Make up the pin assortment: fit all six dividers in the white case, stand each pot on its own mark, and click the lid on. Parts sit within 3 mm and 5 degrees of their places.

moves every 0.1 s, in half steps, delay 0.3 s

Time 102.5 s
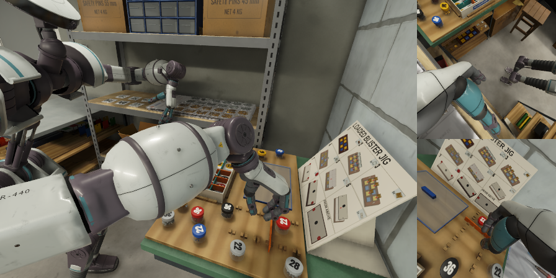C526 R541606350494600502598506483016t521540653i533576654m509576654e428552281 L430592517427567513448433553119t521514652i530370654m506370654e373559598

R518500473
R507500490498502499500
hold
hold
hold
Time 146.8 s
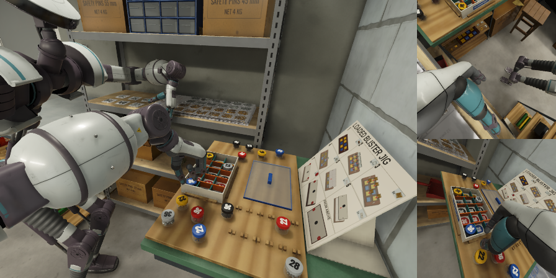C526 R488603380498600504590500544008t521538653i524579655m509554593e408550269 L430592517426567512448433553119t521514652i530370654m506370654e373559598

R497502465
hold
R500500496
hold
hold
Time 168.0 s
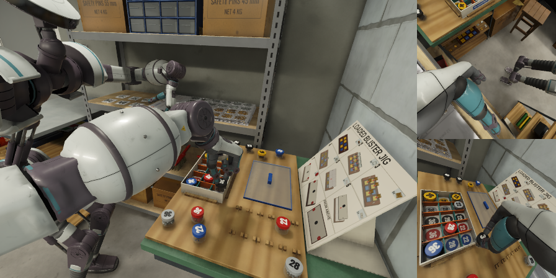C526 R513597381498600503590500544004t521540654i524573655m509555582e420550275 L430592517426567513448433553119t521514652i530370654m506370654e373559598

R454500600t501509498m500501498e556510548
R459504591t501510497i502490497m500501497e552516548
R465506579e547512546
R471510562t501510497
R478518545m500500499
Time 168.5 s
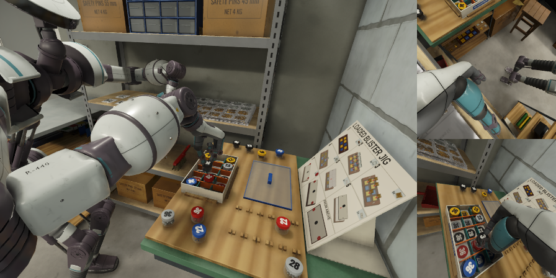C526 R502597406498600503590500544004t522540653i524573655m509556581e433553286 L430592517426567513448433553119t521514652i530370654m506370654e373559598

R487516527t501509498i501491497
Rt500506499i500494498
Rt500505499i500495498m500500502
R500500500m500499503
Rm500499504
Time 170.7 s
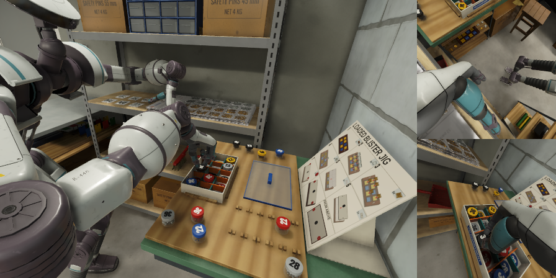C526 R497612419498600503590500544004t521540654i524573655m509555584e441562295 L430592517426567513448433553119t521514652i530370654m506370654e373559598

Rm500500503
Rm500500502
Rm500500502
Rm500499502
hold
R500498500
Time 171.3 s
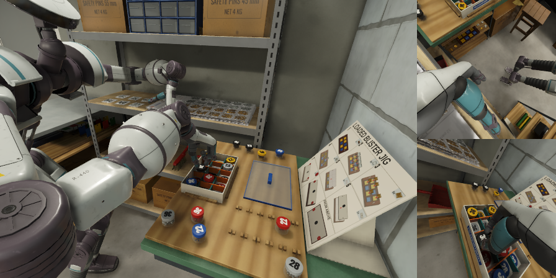C526 R497612419498600503590500544008t521538653i523579655m509555591e441562295 L430592517426567513448433553119t521514652i530370654m506370654e373559598

R500496500m500500501
R501486498
R500470496
R501458476
R502458443
R505470413e441466435
R505486395
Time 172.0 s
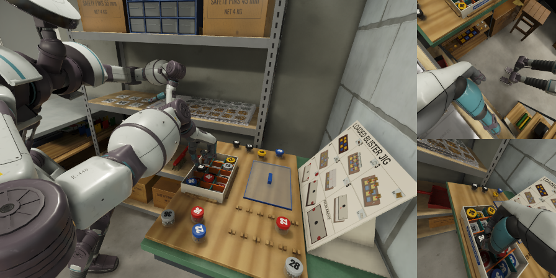C526 R497609418498600503590500544008t521538653i523579655m509555593e441561294 L430592517426567513448433553119t521514652i530370654m506370654e373559598

R507496392
R505502391
R507500392
R507500392e418472445
R506500394e419472451
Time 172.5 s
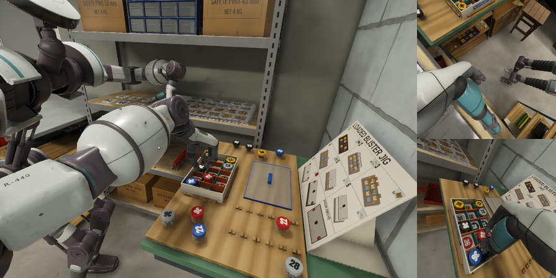C526 R498603398498600503590500544008t521538653i523579655m509555593e426554280 L430592517426567512448433553119t521514652i530370654m506370654e372559598

R506500398e425474458
R506502407
R505500418
R505502431
R504500444
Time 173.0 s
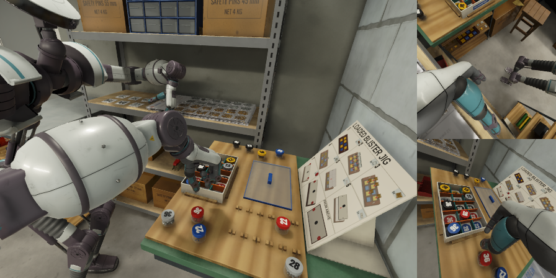C526 R499603371498600504590500544008t521538653i523579655m509555593e406548267 L430592517426567512448433553119t521514652i530370654m506370654e372559598

R503502463
R502500483
hold
hold
hold
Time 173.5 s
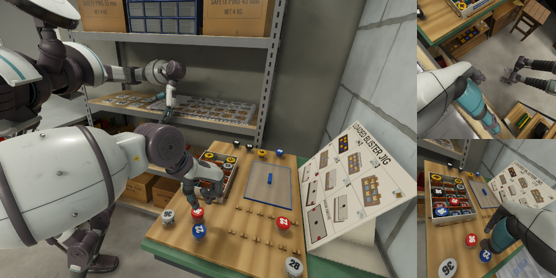C526 R500603355498600504590500544008t521538653i523579655m509555593e394545263 L430592517426567512448433553119t521514652i530370654m506370654e373559598

R493514514t500498500i500501500
R484528528i500502500
R482540536
R485538530
R490536520
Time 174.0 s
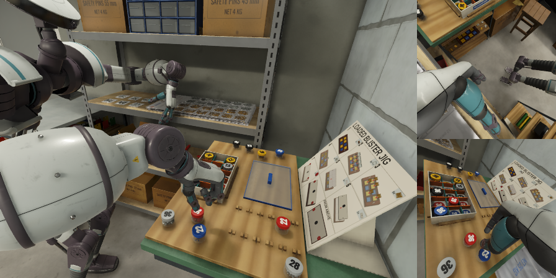C526 R500603355498600503590500544008t521538653i523579655m509555593e394546263 L430592517426567513448433553119t521514652i530370654m506370654e373559598

R496530507
R500518500
hold
hold
R500502500
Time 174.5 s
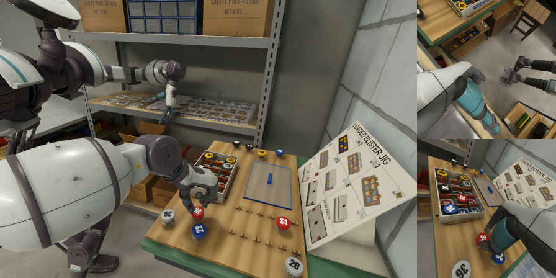C526 R497612361498600503590500544011t521536653i523580655m509555593e397549264 L430592517426567513448433553119t521514652i530370654m506370654e373559598

Rt501499500
Rt500504500i500496500
Rt500506500i500495500
Rt500505500i500495500
Rt501506500i501494500
Rt501505500i501494500
Rt500500499i501494500
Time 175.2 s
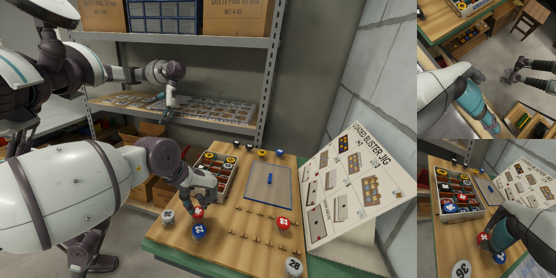C526 R496613361498600503590500544008t521538654i523578655m509555593e397549264 L430592517426567513448433553119t521514652i530370654m506370654e373559598

Rt500503499i500497499
Rt501507498i501494498m500500498
Rt501511498i501491497m500499496
Rt501512497i502490497
Rm500500496
Rm500500496
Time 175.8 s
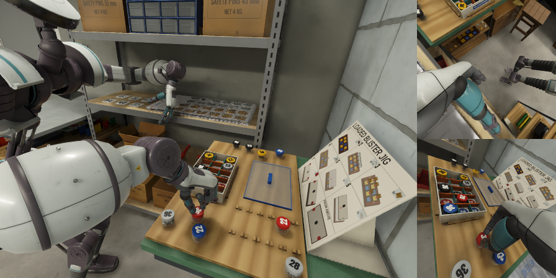C526 R497613361498600503590500544003t521540654i524574655m509555593e397549264 L430592517426567512448433553119t521514652i530370654m506370654e373559598

Rm500500496
hold
R500494500m500500496
R500478500
R500454504e503482499
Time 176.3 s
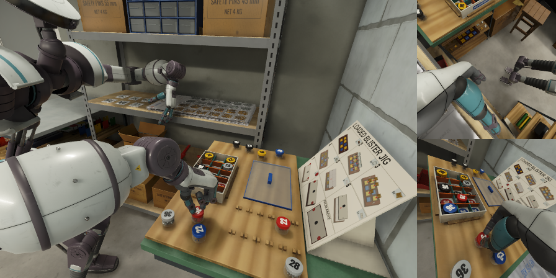C526 R497613361498600503590500544003t521541654i524574656m509554586e396549264 L430592517426567513448433553119t521514652i530370654m506370654e373559598

R498430513t501510497i501491497m500500496
R496426538t501507498i501494498m500501497
R492444574i500494498m500501499
R491472603m500500502
R490488614t500506498e586518543
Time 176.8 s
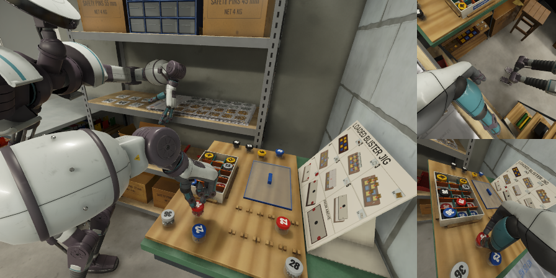C526 R497605362498600503590500544002t521541654i524574656m509554582e397546264 L430592517426567513448433553119t521514652i530370654m506370654e373559598

R490498614t500507498i501493498m500500502e589516549
R488500608t500508498i501492498e587516555
R490502600t501509498m500501499e581518554
R491506585t501510497i502490497m500501498e568518552
R494512566t501511497m500501497e551520541
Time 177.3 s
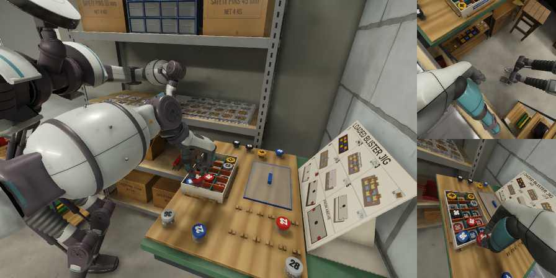C526 R495597386498600503590500544003t521541653i524574655m509555582e415549272 L430592517426567513448433553119t521514652i530370654m506370654e373559598

R496516549t501509498e536516531
R496518530502500501500t501507498i501493498
R498510513t500506498i500494498m500499501
Rm500499503
hold
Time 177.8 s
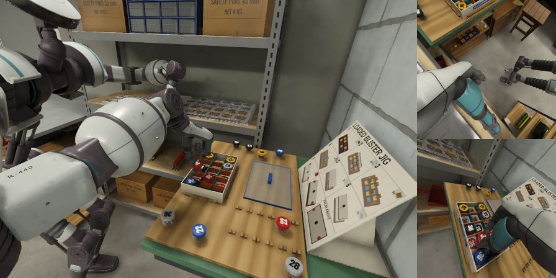C526 R493599405498600503590500544003t521542654i524574656m509556580e431553284 L430592517426567513448433553119t521514652i530370654m506370654e373559598

Rt500506499m500500503
R500502500
R500518500
R500536500
R500546500
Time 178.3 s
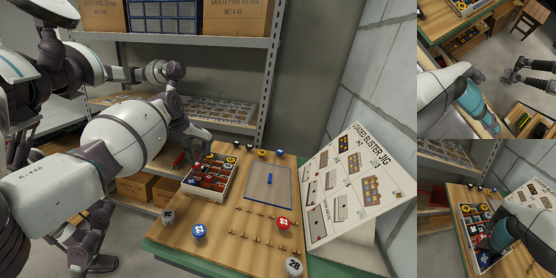C526 R493600407498600504590500544003t521541653i524574655m509555582e432554285 L430592517426567513448433553119t521514652i530370654m506370654e373559598

R500544500
R501534498
R501526498
R500512500
hold
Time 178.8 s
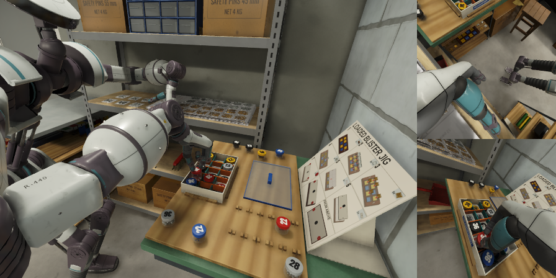C526 R493608407498600504590500544003t521541654i524574655m509555583e431558285 L430592517426567513448433553119t521514652i530370654m506370654e373559598

hold
R500500500
hold
Rt501505499i501495499m500499501
Rt500502499i500499499m500499504
R500502500t500498499i500503499m500499505
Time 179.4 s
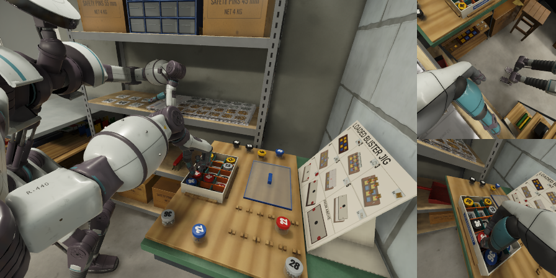C526 R493612407498600504590500544003t521541654i524574655m509555583e430560285 L430592517426567513448433553119t521514652i530370654m506370654e373559598

Rt500496499i500504499m500500503
Ri500504500m500500503
Rm500500503
hold
Rm500500503
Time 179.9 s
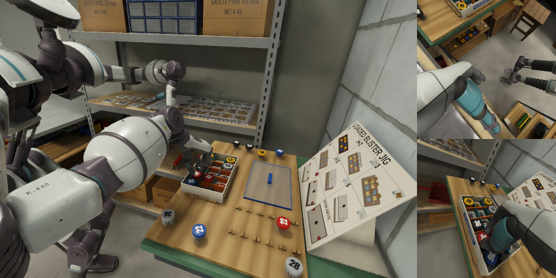C526 R493612407498600504590500544006t521539653i524577654m509554588e430560285 L430592517426567513448433553119t521514652i530370654m506370654e373559598

hold
R500498500m500500502
hold
R500496500
R499484497
R499466493e499476493
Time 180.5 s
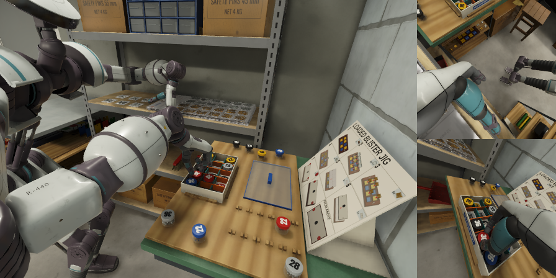C526 R493612407498600504590500544008t521538653i524579655m509554593e430560285 L430592517426567513448433553119t521514652i530370654m506370654e373559598

R494456472498498499500
R486458439498492499500
R478470409500488500500
R476486392502484501500
R475498389502484501500
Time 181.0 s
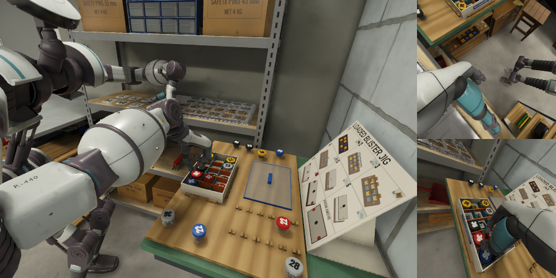C526 R492605404498600503589500545008t521537653i524579655m509554593e429556283 L430592518426567512448433553119t521514652i530370654m506370654e373559598

R478502388499484502500e388462437
R476502392499484502500
R477500394499482502500
R478500402502484501500
R481500412502488501500
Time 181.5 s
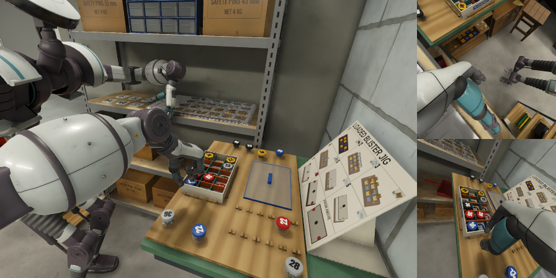C526 R486603377498600503582500557008t521537653i524579655m509554593e404548267 L430592517426567512448433553119t521514652i530370654m506370654e372559598

R485502428499492502500
R488502443
R494502463
R497500483
R500500496500500500500
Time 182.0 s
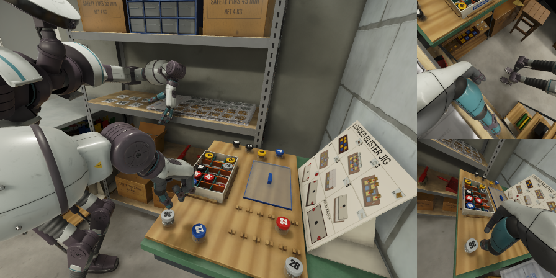C526 R480603355498600503575500566008t521537653i524579655m509554593e381541259 L430592517426567512448433553119t521514652i530370654m506370654e373559598

hold
hold
R487514512t500498500i499502500
R477528524
R474540530
R479540525
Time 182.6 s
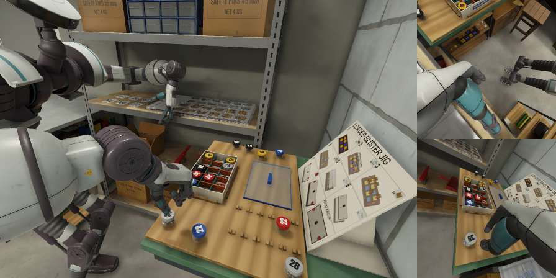C526 R480603352497600503575500566008t521537653i524579655m509554593e377540258 L430592517426567513448433553119t521514652i530370654m506370654e373559598

R487536513
R495530506
R500516500
R500508500
hold
